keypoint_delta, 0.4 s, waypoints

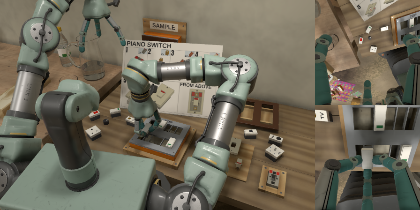R -67 612 690, 2 99 10, 57 7 -82, 21, tips 0 -19 146, 16 9 146, -15 9 145. L -216 367 895, 0 100 0, 97 0 -23, 142, tips 0 82 147, 71 -41 147, -71 -41 147. Base. Camera 707, -2 59 80, 100 4 0

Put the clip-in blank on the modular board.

R500513497508500489491498513t500513494i485489491m514492493 L500500500500500500500500500 B500500500
